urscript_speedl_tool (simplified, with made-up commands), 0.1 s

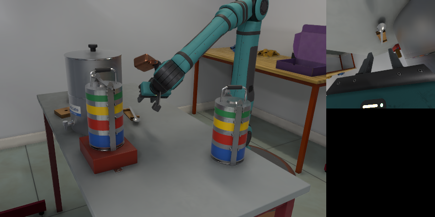R -62 367 1102, -38 61 69, -91 -14 -38, 44. Camera 481, 1 34 94, 100 -2 0

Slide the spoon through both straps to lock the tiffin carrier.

speedl(in_tool([0.034, 0.035, 0.086, 0.06, 0.01, 0.06]), a=5)
rq_move(153)
